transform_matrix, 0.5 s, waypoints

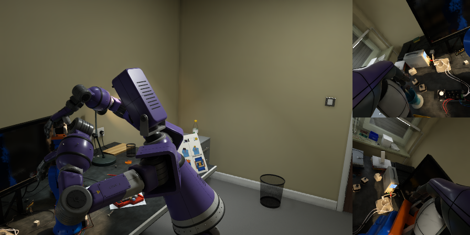R 536 -113 499, 3 -2 -100, 96 29 2, 88, tips 15 -5 124, 24 98 126, 7 99 126, -10 41 64. L 430 172 422, 0 0 -100, -100 0 0, 96, tips 15 12 123, 21 -106 124, 4 -106 125, -13 -107 122. Base. Camera -35 1190 908, 2 -97 -23, -100 -2 1
right matrix: -0.293 0.956 0.027 0.536 0.956 0.294 -0.018 -0.113 -0.025 0.021 -0.999 0.499; gripper: 0.088; thumb: 0.015 -0.005 0.124; index: 0.024 0.098 0.126; middle: 0.007 0.099 0.126; ring: -0.010 0.041 0.064
left matrix: 0.001 -1.000 0.001 0.430 -1.000 -0.001 0.000 0.172 0.000 -0.001 -1.000 0.422; gripper: 0.096; thumb: 0.015 0.012 0.123; index: 0.021 -0.106 0.124; middle: 0.004 -0.106 0.125; ring: -0.013 -0.107 0.122
base: 0.000 0.000 0.000

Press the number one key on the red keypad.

right matrix: -0.285 0.958 0.026 0.538 0.958 0.285 -0.018 -0.117 -0.025 0.020 -0.999 0.535; thumb: 0.015 -0.004 0.124; index: 0.024 0.099 0.125; ring: -0.010 0.040 0.066
left matrix: 0.001 -1.000 0.001 0.430 -1.000 -0.001 0.000 0.174 0.000 -0.001 -1.000 0.422
